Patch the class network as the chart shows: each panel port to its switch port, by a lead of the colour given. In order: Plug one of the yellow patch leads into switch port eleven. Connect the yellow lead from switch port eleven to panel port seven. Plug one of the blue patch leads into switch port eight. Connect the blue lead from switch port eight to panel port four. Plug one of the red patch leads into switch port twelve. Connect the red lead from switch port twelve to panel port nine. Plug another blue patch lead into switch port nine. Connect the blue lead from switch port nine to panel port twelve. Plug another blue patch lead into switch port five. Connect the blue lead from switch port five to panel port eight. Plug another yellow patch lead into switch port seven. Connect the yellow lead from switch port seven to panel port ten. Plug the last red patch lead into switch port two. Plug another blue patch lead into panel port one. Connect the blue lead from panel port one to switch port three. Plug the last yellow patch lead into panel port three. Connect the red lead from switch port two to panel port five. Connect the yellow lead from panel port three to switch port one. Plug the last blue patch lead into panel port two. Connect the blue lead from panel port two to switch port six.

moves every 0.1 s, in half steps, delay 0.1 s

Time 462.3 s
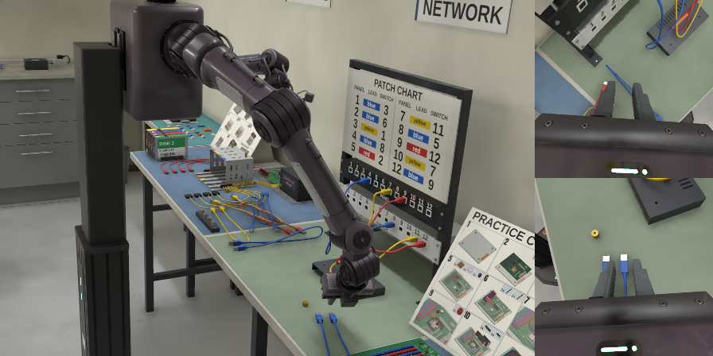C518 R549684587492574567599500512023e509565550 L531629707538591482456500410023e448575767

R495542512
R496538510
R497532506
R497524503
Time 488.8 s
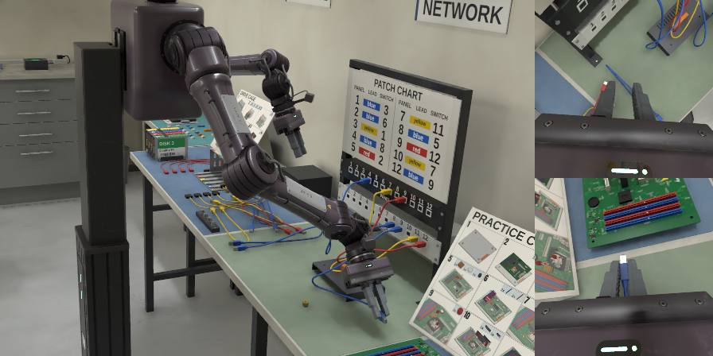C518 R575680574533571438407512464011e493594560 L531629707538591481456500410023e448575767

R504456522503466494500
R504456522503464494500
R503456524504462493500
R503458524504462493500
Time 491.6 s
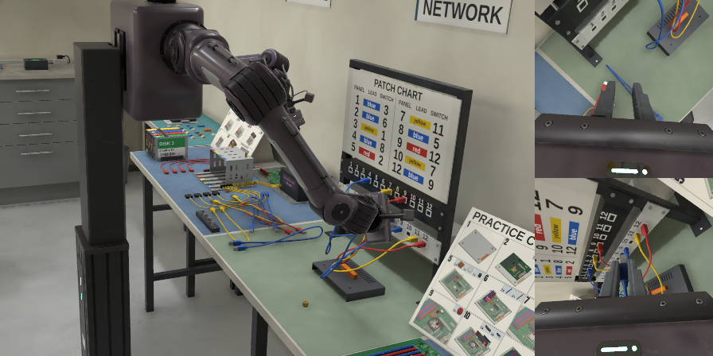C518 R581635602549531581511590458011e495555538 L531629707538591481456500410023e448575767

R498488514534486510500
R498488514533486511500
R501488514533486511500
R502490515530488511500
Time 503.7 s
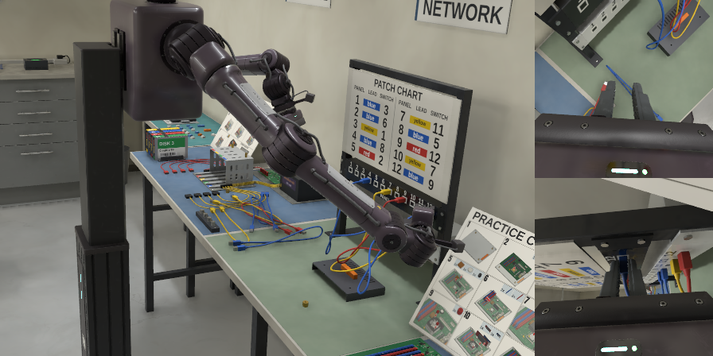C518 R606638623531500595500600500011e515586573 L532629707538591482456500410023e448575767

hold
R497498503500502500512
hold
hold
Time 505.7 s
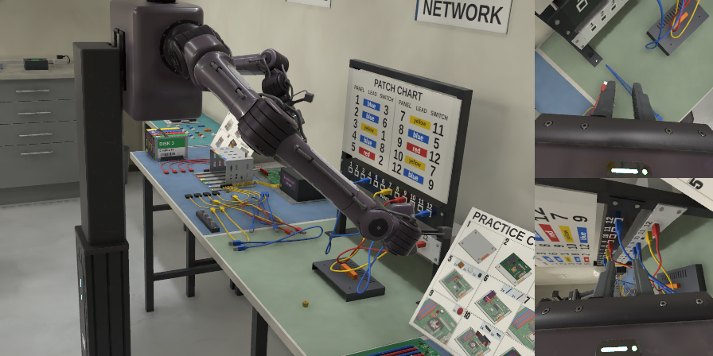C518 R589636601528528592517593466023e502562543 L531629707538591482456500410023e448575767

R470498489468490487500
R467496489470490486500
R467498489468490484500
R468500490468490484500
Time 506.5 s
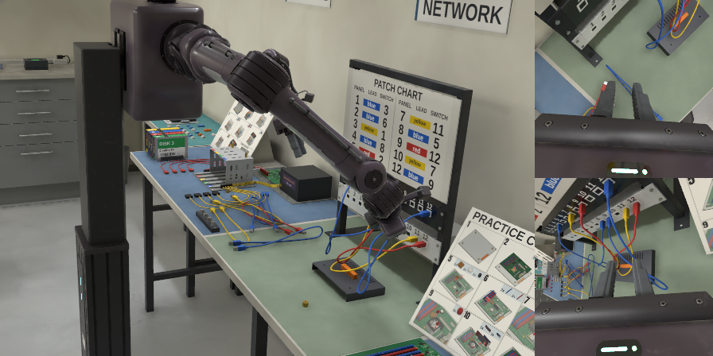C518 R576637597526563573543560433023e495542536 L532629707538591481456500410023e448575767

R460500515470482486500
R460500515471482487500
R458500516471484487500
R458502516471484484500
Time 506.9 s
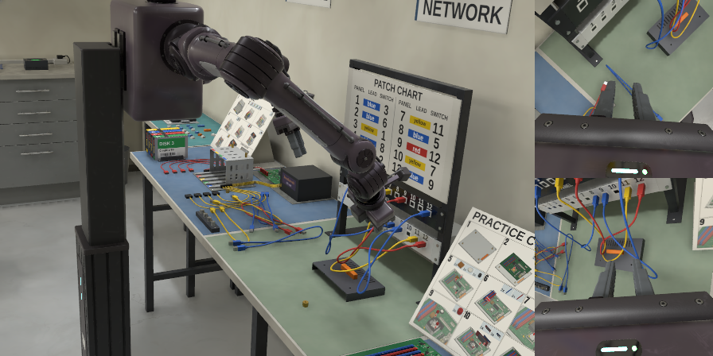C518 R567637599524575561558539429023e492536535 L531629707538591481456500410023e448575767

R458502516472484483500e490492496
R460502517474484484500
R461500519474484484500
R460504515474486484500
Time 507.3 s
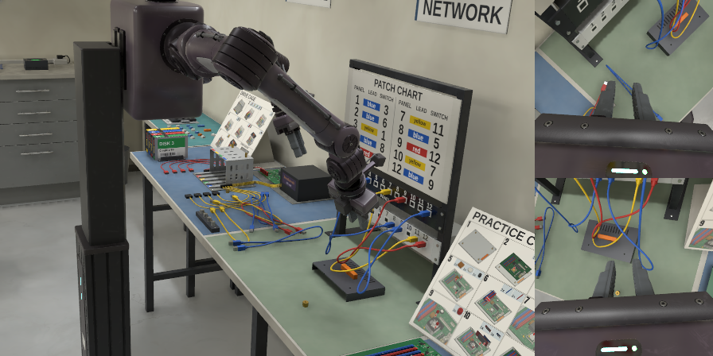C518 R559638603528584547570516431023e490534534 L531629707538591482456500410023e448574766

R471500511481490485500
R479500508488494492500
R487500505496498496500
hold
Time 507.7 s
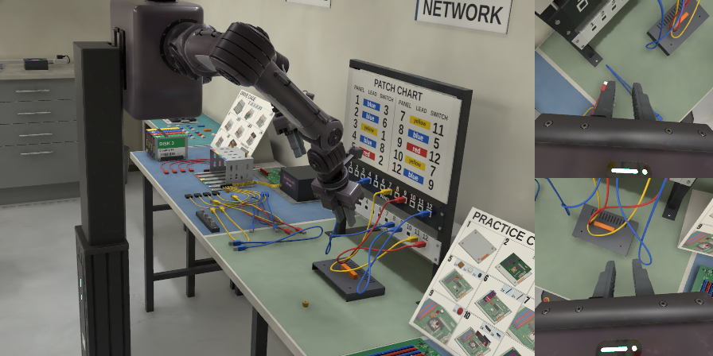C518 R553638605532587538576501435023e489532534 L531629707538591481456500410023e448574766

R497498500500500500500
hold
hold
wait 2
R499498501
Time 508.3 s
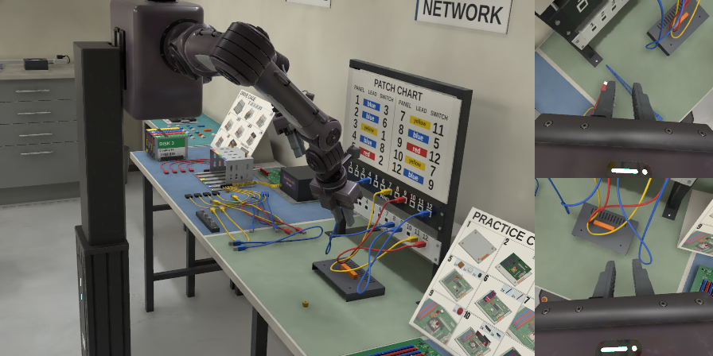C518 R553639605533586538576500435023e489532534 L531629707538591481456500410023e448574766

R500500503
hold
hold
hold
B500504505
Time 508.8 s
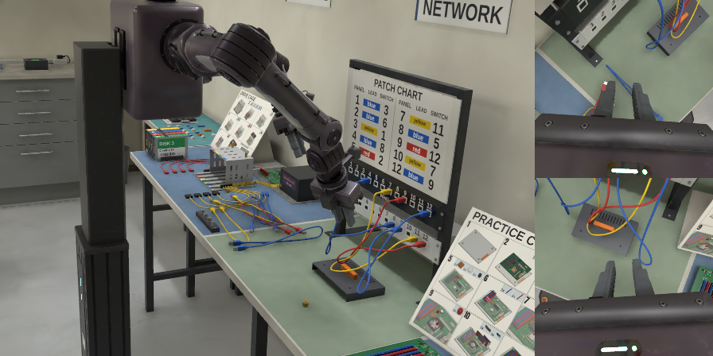C518 R554639605533586538576500435023e490533534 L532629707538591482456500410023e448574766

R496498502 B501515518
B502530535
B503543548
B503549555
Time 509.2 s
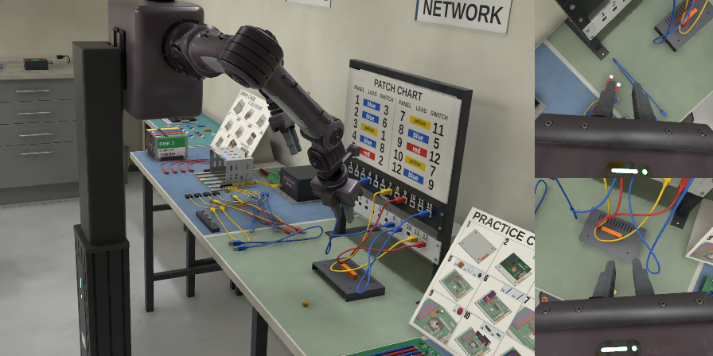C518 R554639622529586541580501441023e496533552 L524628721539591485463501407023e432574780

B503549555
B502541547
B501528532
B500512515
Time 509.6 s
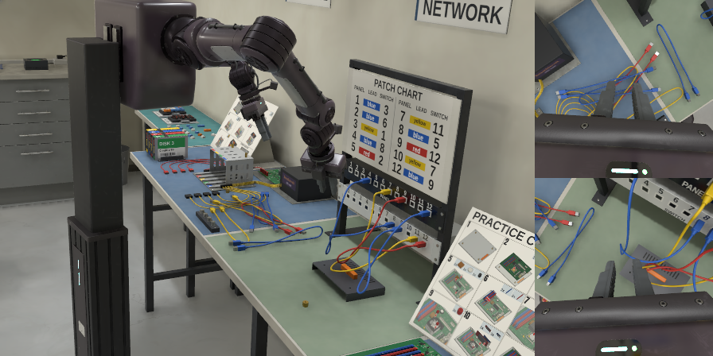C518 R547638665523587544589500454023e502532580 L502629759542590490478499402023e407574796

B502508511
B506517523
B511531541
B514541554
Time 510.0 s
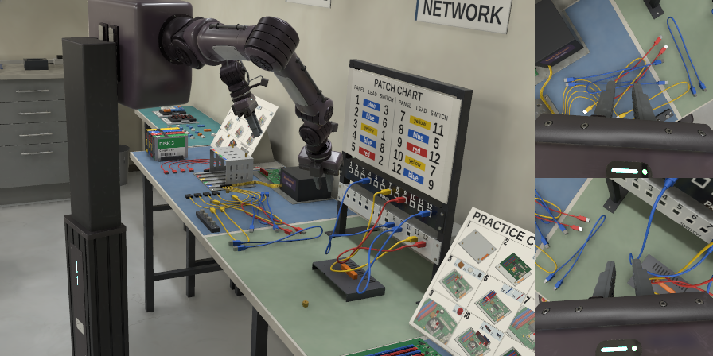C518 R547640673520586547591501459023e506533595 L497628764541591494484501401023e395574803

B515546559
B513544555
B511535543
L507490471503502500500 B507521527
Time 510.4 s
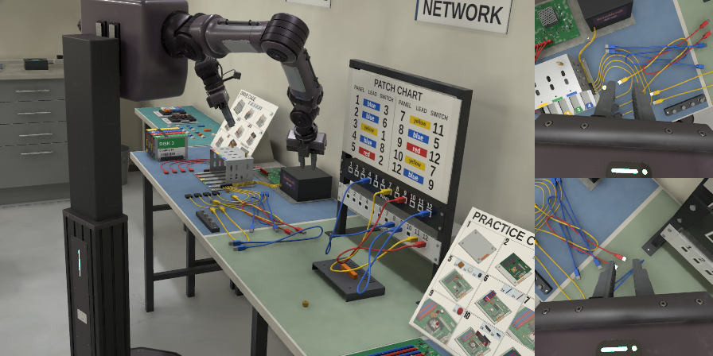C518 R534638722512587548597500476023e510533629 L469630803543590500501499400023e367574817

hold
hold
hold
hold
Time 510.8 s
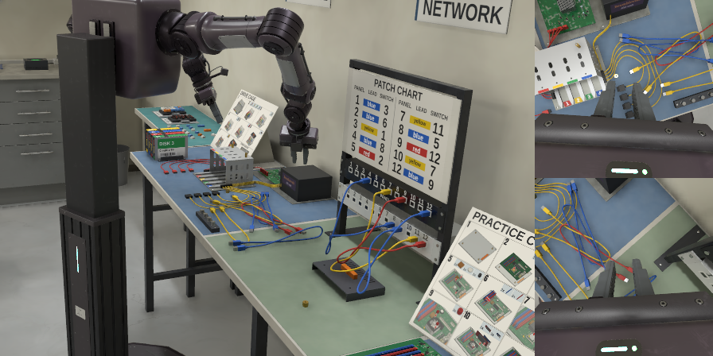C518 R534639724511586549598501478023e511532632 L466628803542591502503501400023e365575818

hold
hold
hold
hold
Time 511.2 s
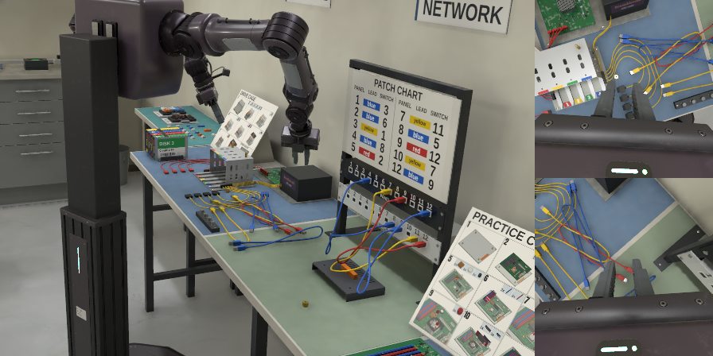C518 R533639727511587549598500479023e511533633 L465629806542591502504500400023e364574818

hold
hold
R494502495501488499500 L479500475e486486506
R487504494501474499500 L454500453e472484507
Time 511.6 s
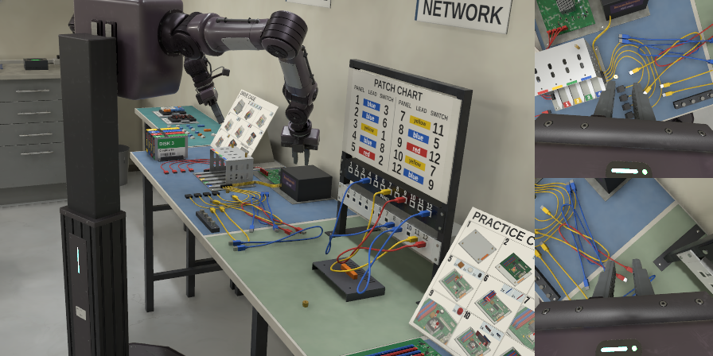C518 R534639725510586550598500480023e511532633 L466629804542591502503500400023e363573818

R483506489503468500500 L439498436e467496500
R482506487503464500500 L436500425e472494501
R485508487503462500500 L437500424e475486504
R488510486503462500500 L440500429e480492501
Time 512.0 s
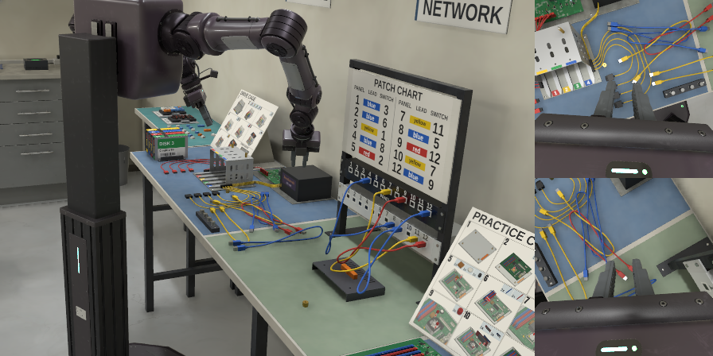C518 R531641723497585552600500505023e511533633 L453629789543590502504501400023e356571819

R487510488503462500500 L454500444
R484508488501462501500 L469500463499500501500
R484508488503462503500 L482500484
R484508488504462501500 L491500495
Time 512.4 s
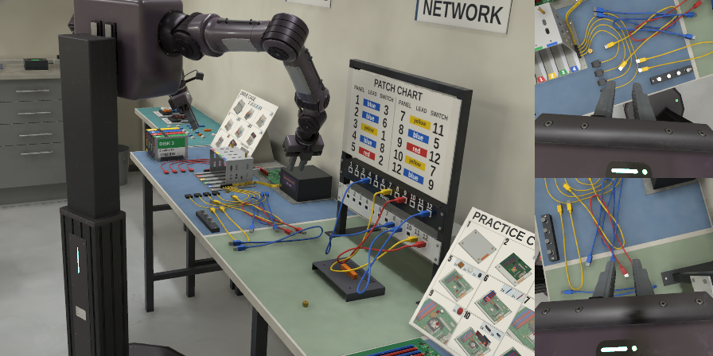C518 R528643720481584551594500534023e512535634 L445629778542591502504500400023e354571818

R487508488503462500500
R485508487501462501500
R484508485501462501500
R484508488501462501500
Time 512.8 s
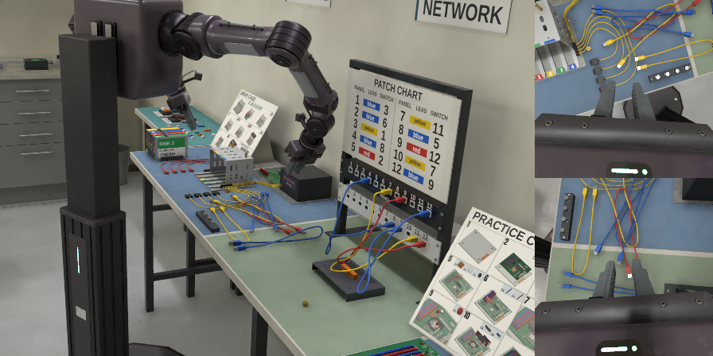C518 R525645717466583545580500560023e515540637 L444629778542591502504500400023e354571818

R484510488501462501500
R484510488503462503500
R478512483503462503500
R472516477501462501500
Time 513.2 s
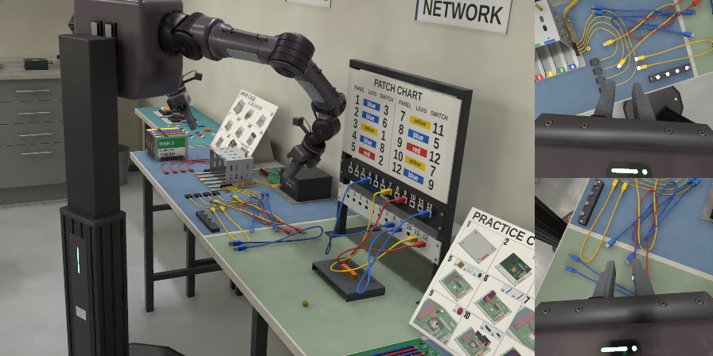C518 R522648714453581534559500581023e517548641 L444629778542591502504500400023e354571818

R468522470500462503500
R463526466500462503500
R459526465501462501500
R459526462501462501500
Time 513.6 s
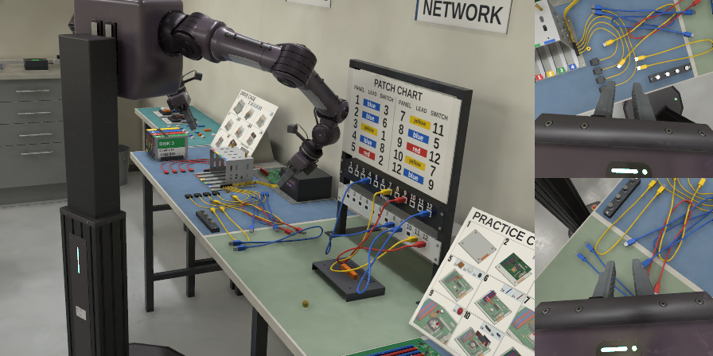C518 R515653708443580520533500595023e519554645 L444629778542591502504500400023e354571818

R460528464500462503500
R460528464499462501500
R459526465499462501500
R459526465500462503500
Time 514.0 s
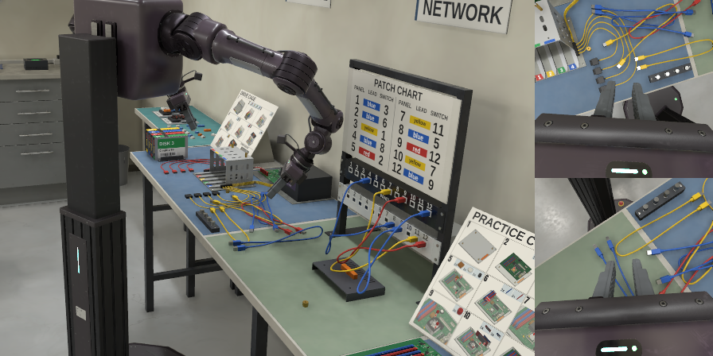C518 R507660700438579502504500600023e519559649 L444629778542591502504500400023e354571818

R459526465500462503500
R459528465499462501500
R460530466499464501500e505520527
R462534468499466501500e507516531
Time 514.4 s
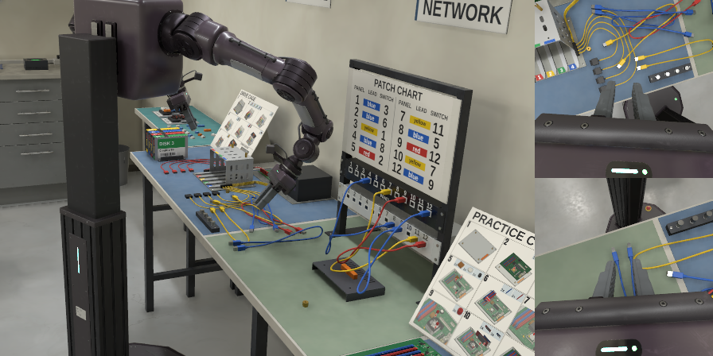C518 R499666692439577484475500597023e520564653 L444629778542591502504500400023e354571818

R471544476499476501500
R477552484499486501500
R484546491500494500500
R491534495
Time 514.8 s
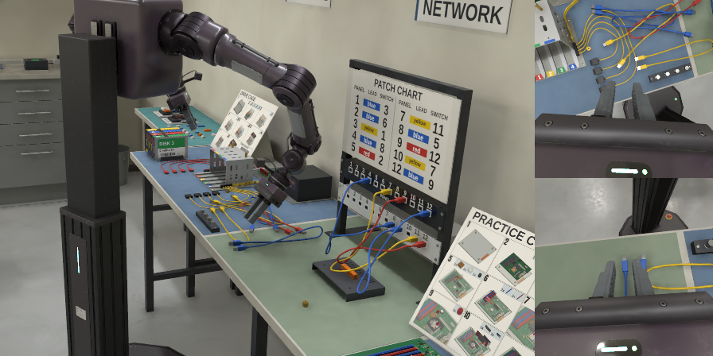C518 R493677687441576473459500591023e520570659 L444629778542591502504500400023e354571818

R494518497
hold
hold
hold
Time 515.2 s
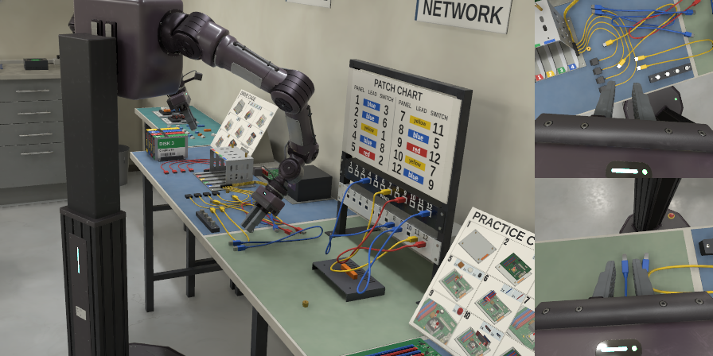C518 R492680687441576474459500591023e519571659 L444629778542591502504500400023e354571818

hold
hold
L497500500
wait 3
R493522496
R487548494500502500500
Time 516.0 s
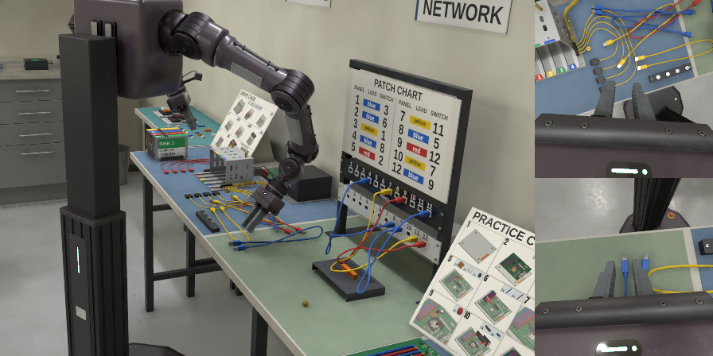C518 R492682686441577474459500591023e519572660 L444629778542591502504500400023e354571818

R487554494500504500500
R491550495
R494538497
R496524499
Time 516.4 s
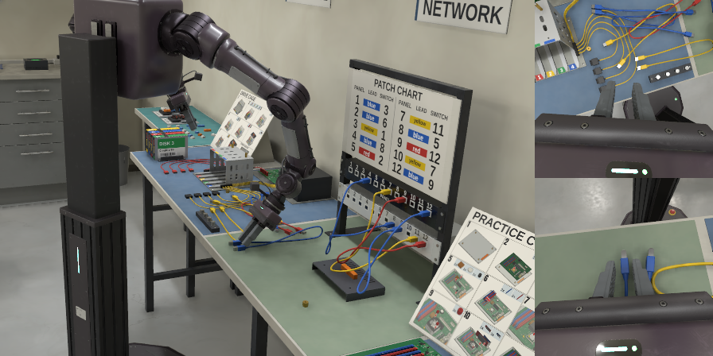C518 R490693686440576475461500592023e516579664 L444629778542591502504500400023e354571818

R497512500
hold
hold
R499498499500500500477
hold
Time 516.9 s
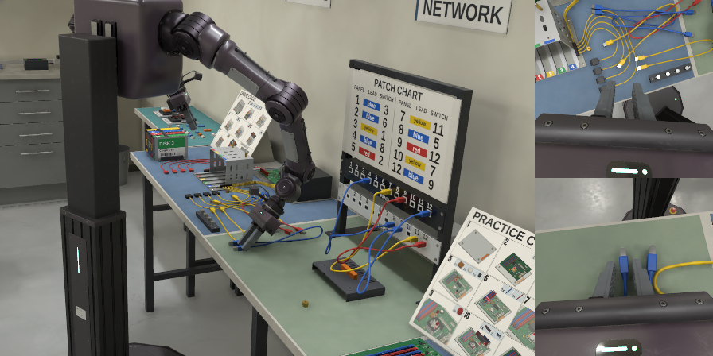C518 R490695686441576475461500592023e516580665 L444629778542591502504500400023e354571818

R497498500
hold
hold
hold
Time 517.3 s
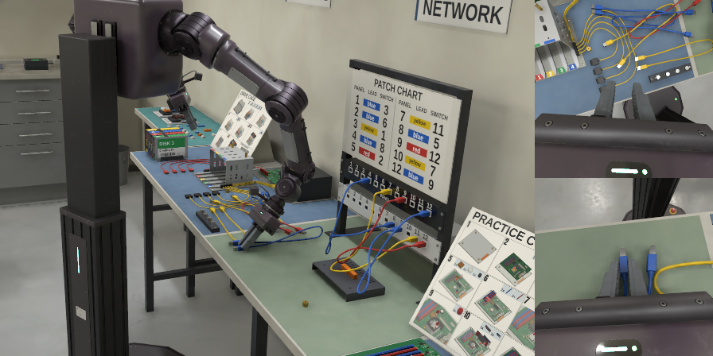C518 R490695686440576475461500592011e516580665 L444629778542591502504500400023e354571818

hold
hold
R500496497510500504500
R500494494520500508500
R500492492526502510500 L496498499
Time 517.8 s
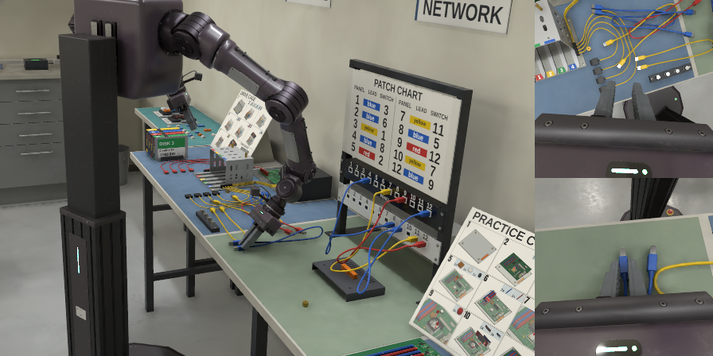C518 R490694685438576480461492592011e516579663 L444629778542591502504500400023e354571818

R501492490530502511500
R502492491532500513500
R502492491532500513500
R502494491532500513500
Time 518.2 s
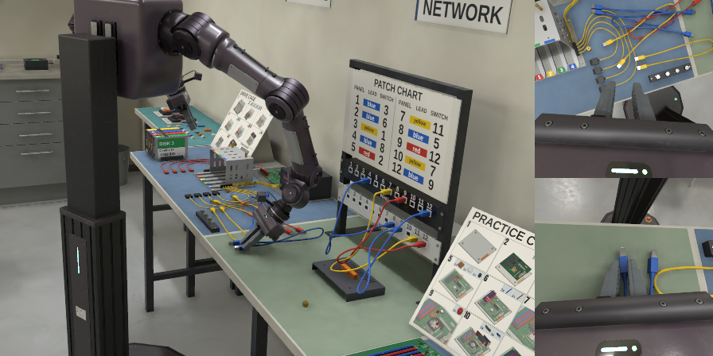C518 R491693683431572498463467587011e516576657 L444629778542591502504500400023e354571818

R501494490532500513500
R500496492532500513500
R500498492532500513500
R500500492530500514500
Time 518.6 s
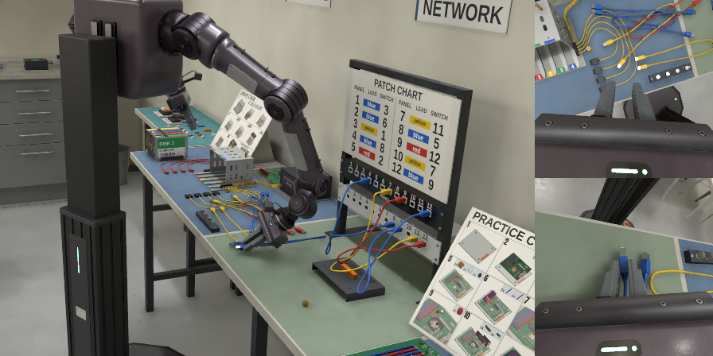C518 R492692681424563515468443576011e515578657 L444629778542591502504500400023e353571818

R500500492529500513500
R501498493530500511500
R501498493529502510500
R500498494522502509500
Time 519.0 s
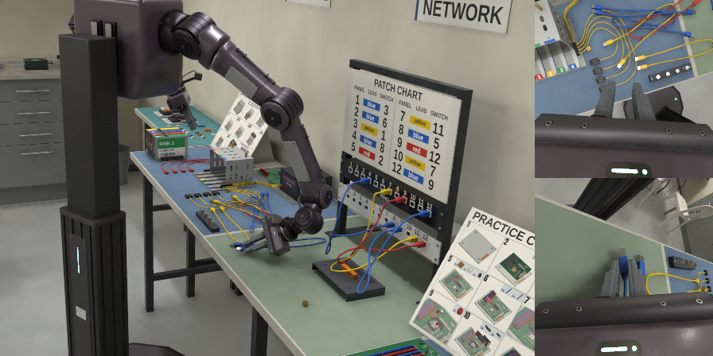C518 R493693679418550528474425561011e512585664 L444629778542591502504500400023e353571818

R498498496513500506500
R499498499507500501500
R497498500503500500500
hold
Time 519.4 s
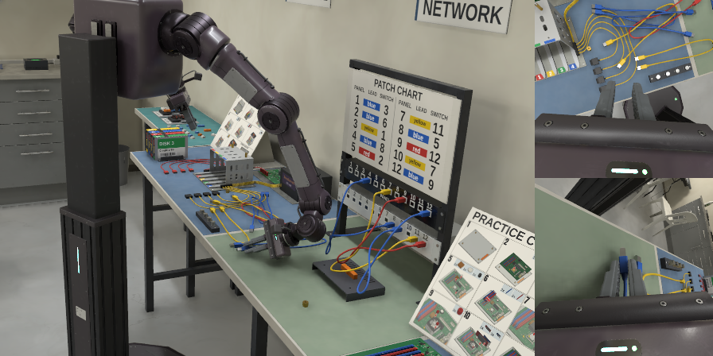C518 R493692679417546532477420555011e511588667 L444629778542591502504500400023e353571818

hold
R497498500500500500512
hold
hold
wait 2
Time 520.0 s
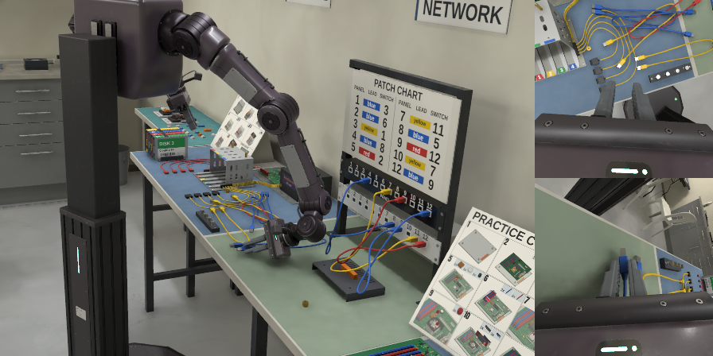C518 R493692679417545532477420555021e511587667 L444629778542591502504500400023e353571818

hold
R498502496497500497503
R501490496488500495500
R504480493480500492500
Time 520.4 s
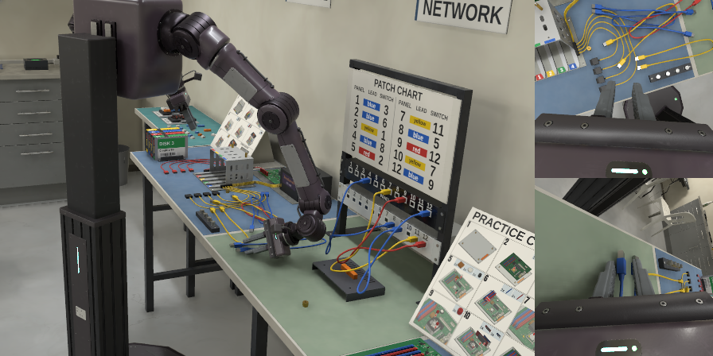C518 R493692679417547531477421556025e512586665 L444629778542591502504500400023e354571818

R504474496474500490500
R500476500471498487500
R497482503470498486500
R495490506467500486500
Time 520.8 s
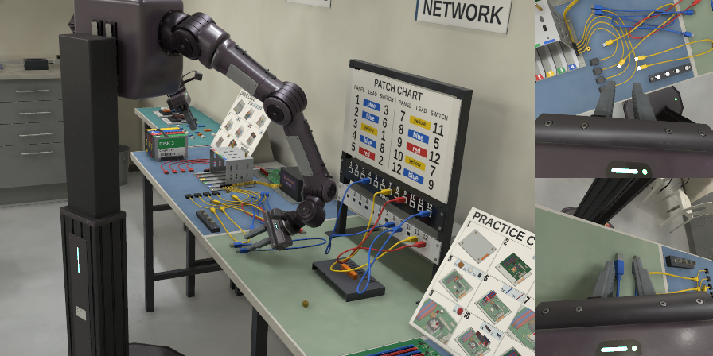C518 R494687679422559520470436571025e515575654 L444629778542591502504500400023e353571818

R493496507468500487500
R496496507470500486500
R495496506470500486500
R493496505468500487500
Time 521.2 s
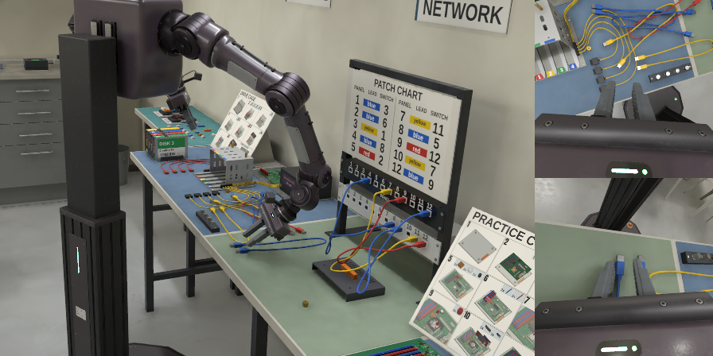C518 R494686680429570504464459584025e516571652 L444629778542591502504500400023e353571818

R493498505468500487500
R492498506468500487500
R492496506470500489500
R495496506473500489500
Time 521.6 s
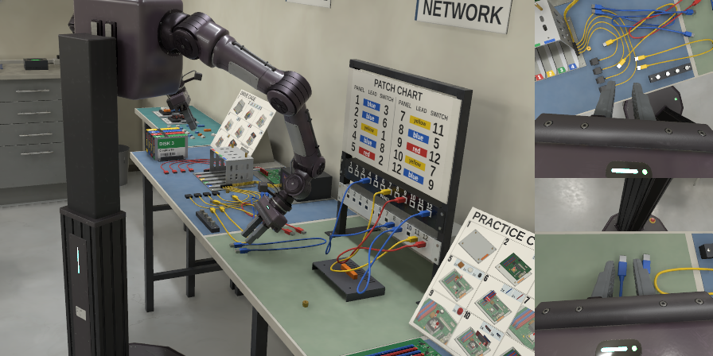C518 R492686681436575486462484591025e517572655 L444629778542591502504500400023e353571818

R494498503478500491500
R494498503487498494500
R497498500493498496500
hold
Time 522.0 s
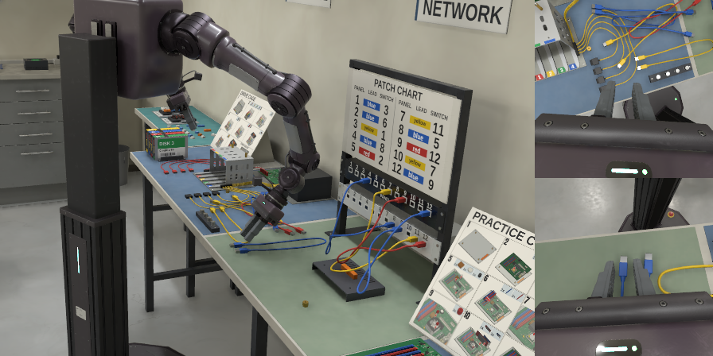C518 R492686682441577475461499592025e517574658 L444629778542591502504500400023e354571818

hold
R497514497497510506500
R498528496496520510500
R500534494498516509500
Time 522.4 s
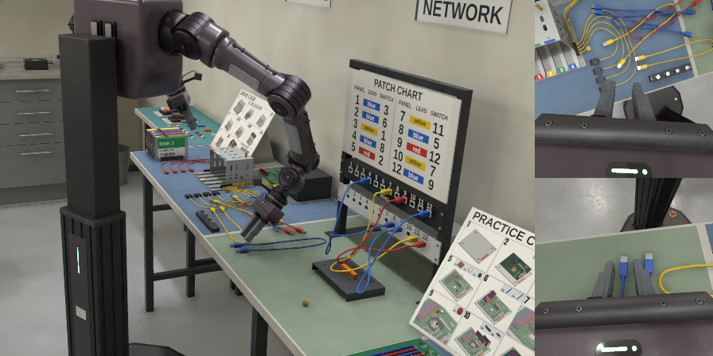C518 R492688682437574477466500594025e516577660 L444629778542591502504500400023e354571818

R498534496499508504500
R494528497500504503500
R496518499
R497508500
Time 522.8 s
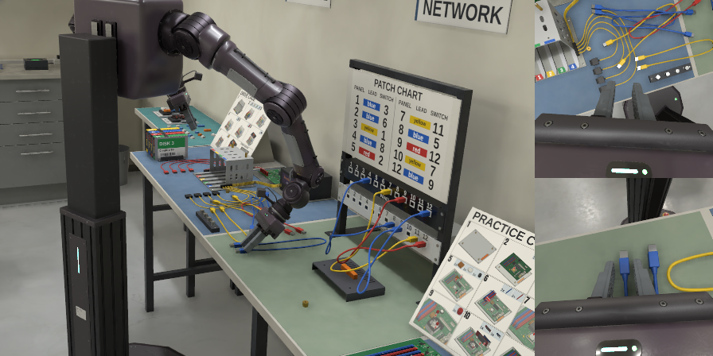C518 R492695681433572480472500596025e514582664 L444629778542591502504500400023e354571818

hold
R499500499
R499500499500500500475
hold
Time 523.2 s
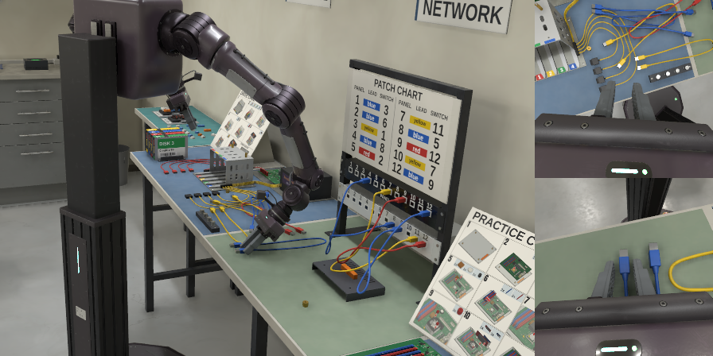C518 R492695681433571480472500596025e514582665 L444629778542591502504500400023e354571818

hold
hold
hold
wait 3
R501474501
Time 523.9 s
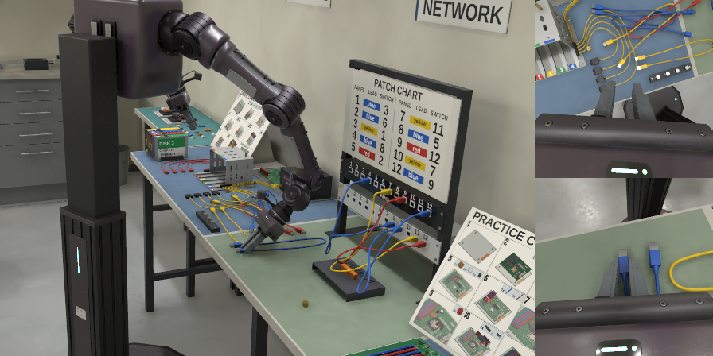C518 R492695681433571480472500596013e514582665 L444629778542591502504500400023e354571818

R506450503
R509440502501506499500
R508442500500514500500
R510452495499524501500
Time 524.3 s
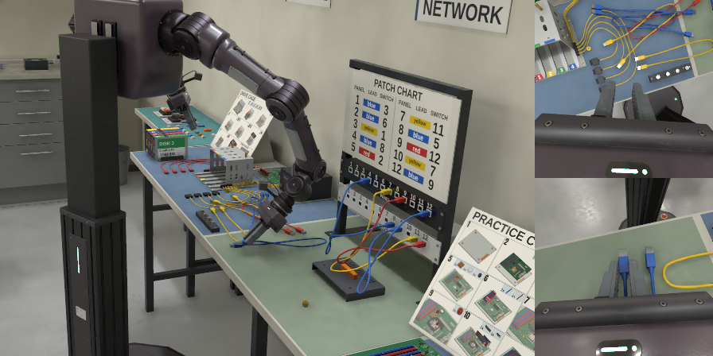C518 R494685682433572483475500597014e517574657 L444629778542591502504500400023e354571818

R510464495500532500500
R510470495500536500500
R511470494500538500500
R511472494500538500500
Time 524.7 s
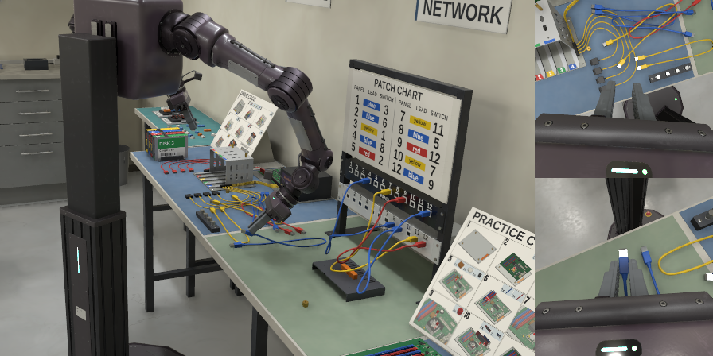C518 R497678681430572499499500600013e517565647 L444629778542591502504500400023e353571818

R510472492501538501500
R510472492501538501500
R511472494501538499500
R510472492501538499500
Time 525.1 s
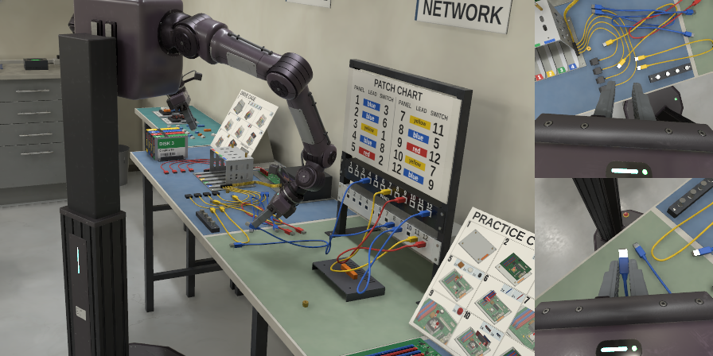C518 R500672679433572519528500596013e515553640 L444629778542591502504500400023e353571818

R510472492500538500500
R510474492500538500500
R511474494500538500500
R511472494500538500500
